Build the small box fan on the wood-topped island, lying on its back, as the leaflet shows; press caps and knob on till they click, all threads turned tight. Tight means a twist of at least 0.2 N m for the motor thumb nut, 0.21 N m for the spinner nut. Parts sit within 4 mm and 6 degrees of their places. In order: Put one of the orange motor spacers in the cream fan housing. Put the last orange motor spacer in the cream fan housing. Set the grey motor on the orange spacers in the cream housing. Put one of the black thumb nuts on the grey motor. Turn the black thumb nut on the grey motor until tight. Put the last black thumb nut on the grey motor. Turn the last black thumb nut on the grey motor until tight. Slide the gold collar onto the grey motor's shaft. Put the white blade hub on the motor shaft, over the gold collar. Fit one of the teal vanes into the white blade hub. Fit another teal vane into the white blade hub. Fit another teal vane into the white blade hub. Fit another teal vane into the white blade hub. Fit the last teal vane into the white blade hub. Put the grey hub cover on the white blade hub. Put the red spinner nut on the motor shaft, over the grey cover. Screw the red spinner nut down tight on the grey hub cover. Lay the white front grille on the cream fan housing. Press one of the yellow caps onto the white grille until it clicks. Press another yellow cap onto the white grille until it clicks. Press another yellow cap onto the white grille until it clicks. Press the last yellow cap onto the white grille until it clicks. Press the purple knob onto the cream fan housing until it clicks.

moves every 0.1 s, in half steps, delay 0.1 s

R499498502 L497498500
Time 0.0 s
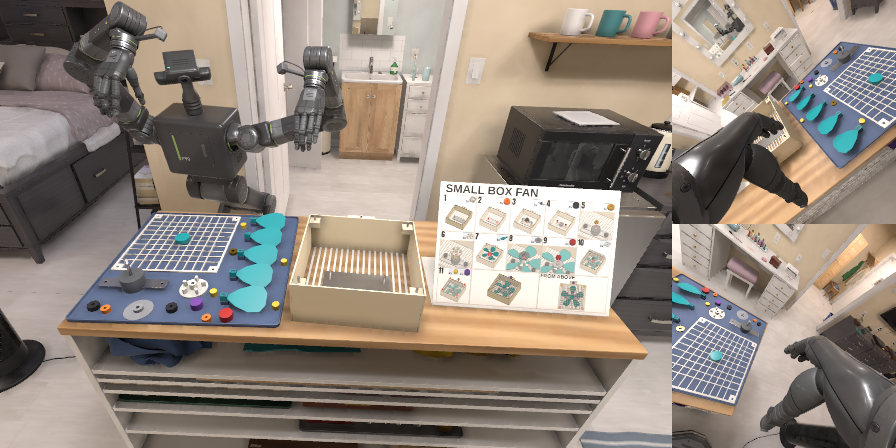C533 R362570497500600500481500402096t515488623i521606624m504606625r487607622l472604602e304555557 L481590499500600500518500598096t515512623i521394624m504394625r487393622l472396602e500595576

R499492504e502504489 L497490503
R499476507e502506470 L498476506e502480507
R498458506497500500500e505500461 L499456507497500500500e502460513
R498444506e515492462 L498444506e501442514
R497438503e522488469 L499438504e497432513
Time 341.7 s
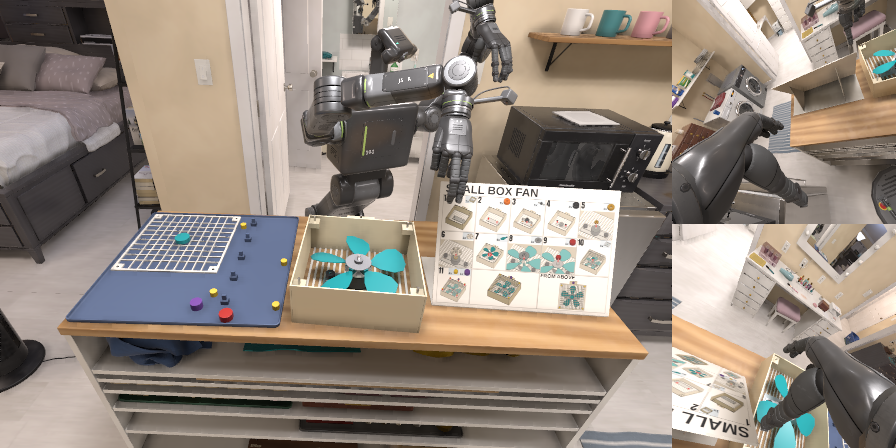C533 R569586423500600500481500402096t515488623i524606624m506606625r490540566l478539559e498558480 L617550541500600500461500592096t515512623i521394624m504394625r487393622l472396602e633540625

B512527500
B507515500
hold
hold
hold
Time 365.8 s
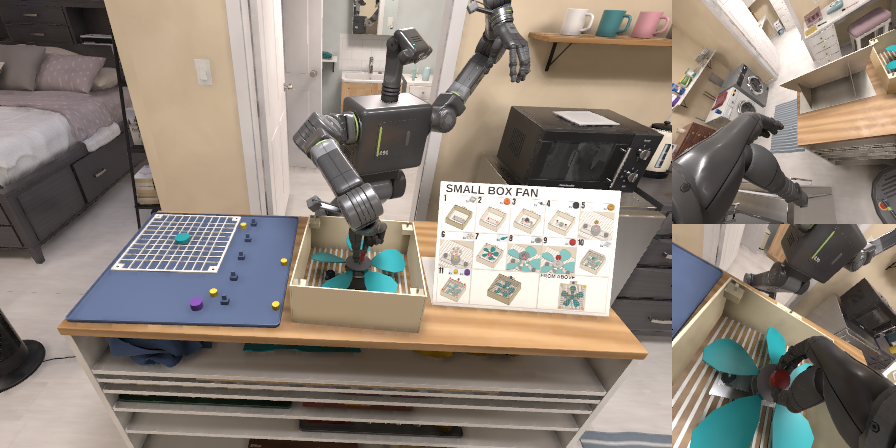C533 R519635424499600500540501592024t515526624i524565626m507567625r490540560l479539554e486579471 L627550541500600500461500592096t515512623i521394624m504394625r487393622l472396602e646540625

R496498502498630499500
R497498500498630499500t503508498r499501499l500501499
R496498502498626499500
R496500502498620499500e419488559
R496500502497608497500
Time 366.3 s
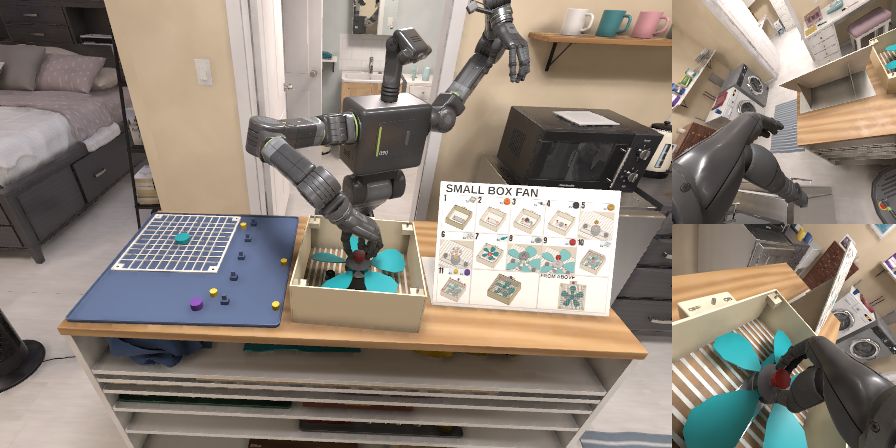C533 R519635424498600501600501509024t515527624i524565626m507567625r490542558l479541552e452584483 L627550541500600500461500592096t515512623i521394624m504394625r487393622l472396602e646540625

R496500502498596499500e466476536
R496500502498590499500
R496500502500586500500t500506499m500496499r500501499
R497500503500582500500e500490503
R497500503500582500500e509504489
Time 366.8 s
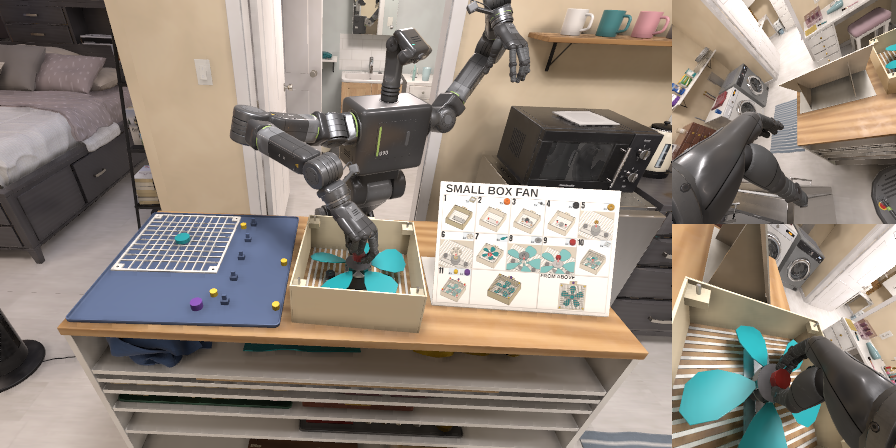C533 R519635424500600500575500434024t515527624i524566626m507567625r490542558l478541552e442579493 L627550541500600500461500592096t515512623i521394624m504394625r487393622l472396602e646540625

R496500502500590500500e517516478
R495500503500598500500e534516464
R496500502500608500500
R496502502500620500500
R496500502502628501500
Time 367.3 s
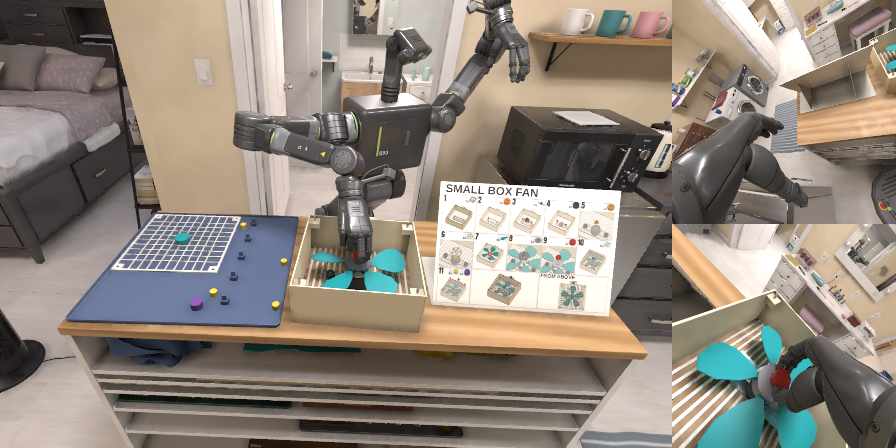C533 R519635424501600500509500400024t515528624i524566626m507568626r490542557l478541552e446582489 L627550540500600500461500592096t515512623i521394624m504394625r487393622l472396602e646540625

R497500503502632501500e621464438
R497500503502632501500e628468445
R496500505500630503500
R496502505500632503500e622492461
R496500505502630501500e616492471
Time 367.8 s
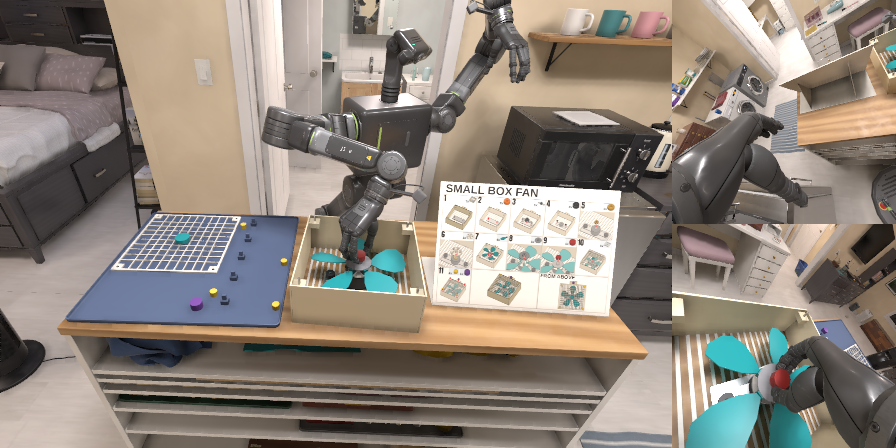C533 R519635424501600500416501445024t516527624i524566626m507567626r490542557l478541552e470576476 L627550540500600500461500592096t515512623i521394624m504394625r487393622l472396602e646540625

R496500505502630501500e612494479
R497500503500630500500e602504483
R497500503500608500500e584506489
R497500503500564500500
hold
